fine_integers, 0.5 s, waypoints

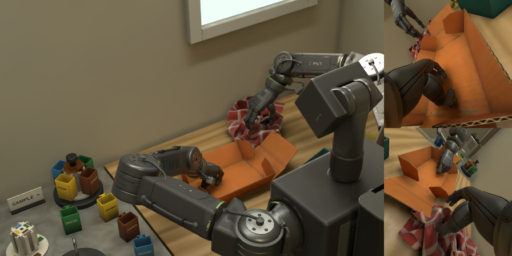R 598 -229 86, 0 1 -100, 14 99 1, 56, tips 13 5 105, 20 74 105, 5 73 105, -8 34 56, -18 32 50. L 525 11 -1, 1 -1 -100, -33 94 -1, 18, tips 14 -19 91, 14 -62 91, 5 -37 63, -9 -34 56, -18 -33 50. Base. Camera -640 781 1186, 70 -43 -57, -55 -83 -5
59835,-22879,8612,2212,31337,101,5596,1265,504,10451,1953,7376,10525,523,7345,10511,-824,3376,5577,-1774,3238,5031,52451,1089,-57,-5307,30898,-165,1770,1355,-1883,9077,1367,-6173,9127,520,-3653,6281,-864,-3385,5562,-1760,-3286,5012,0,0,0

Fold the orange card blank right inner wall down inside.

59780,-22601,5012,2147,31303,14,4060,1253,1335,10438,1952,6625,10534,522,6648,10525,-834,3448,5577,-1812,3282,4975,52452,1131,-1240,-5249,30977,-101,821,1464,-2511,8882,1495,-5395,8952,520,-3653,5981,-864,-3385,5262,-1722,-3289,4766,-4,-12,-8
